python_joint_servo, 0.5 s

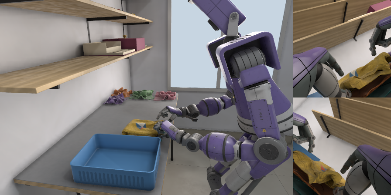R joints -1 19 -16 109 -15 14 24, 413 -82 74, 74 37 -56, 50 25 83, 21, tips 15 22 124, 15 72 125, 6 44 74, -10 40 66. L joints 2 21 -22 108 7 13 2, 413 56 75, 74 -38 -56, -49 25 -83, 21, tips 15 -21 124, 15 -72 125, 7 -43 74, -10 -40 66. Torso joints 452. Base. Camera 277 944 569, 20 -93 -32, -98 -20 -3
right.servo_j([-0.017, 0.333, -0.275, 1.906, -0.255, 0.239, 0.424])
right.gripper.move(0.021)
right.move_thumb(0.015, 0.022, 0.124)
right.move_index(0.015, 0.072, 0.125)
right.move_middle(0.006, 0.044, 0.074)
right.move_ring(-0.010, 0.040, 0.066)
left.servo_j([0.031, 0.359, -0.384, 1.892, 0.126, 0.226, 0.042])
left.gripper.move(0.021)
left.move_thumb(0.015, -0.021, 0.124)
left.move_index(0.015, -0.072, 0.125)
left.move_middle(0.007, -0.043, 0.074)
left.move_ring(-0.010, -0.040, 0.066)
torso.move(0.452)
base.move(0.000, 0.000, 0.000)

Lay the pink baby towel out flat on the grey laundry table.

right.servo_j([-0.161, 0.350, -0.234, 2.022, -0.253, 0.258, 0.402])
right.gripper.move(0.024)
right.move_thumb(0.015, 0.020, 0.124)
right.move_index(0.015, 0.074, 0.125)
left.servo_j([-0.109, 0.386, -0.349, 2.006, 0.120, 0.244, 0.022])
left.gripper.move(0.024)
left.move_thumb(0.015, -0.019, 0.124)
left.move_index(0.014, -0.074, 0.125)
